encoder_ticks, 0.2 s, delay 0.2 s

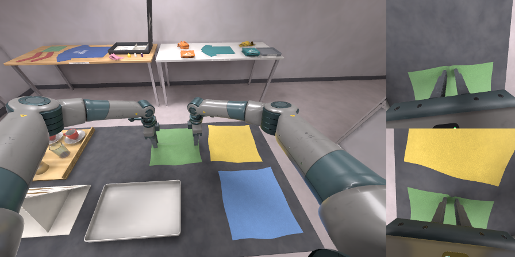R joints 76 14 -96 71 -100 76 -33, 679 -47 13, 0 0 -100, -100 -3 0, 25. L joints 84 29 -112 81 -92 65 -34, 670 192 13, 0 0 -100, 100 3 0, 24. Torso joints 801. Base. Camera 138 -3 678, 70 -4 -72, -5 -100 0
2911,2207,951,2859,907,2918,1677,25,3008,2373,778,2969,1006,2790,1657,24,801,0,0,2048

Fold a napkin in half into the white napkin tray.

2910,2207,951,2857,907,2918,1675,19,3007,2373,778,2967,1007,2790,1655,19,801,0,0,2048
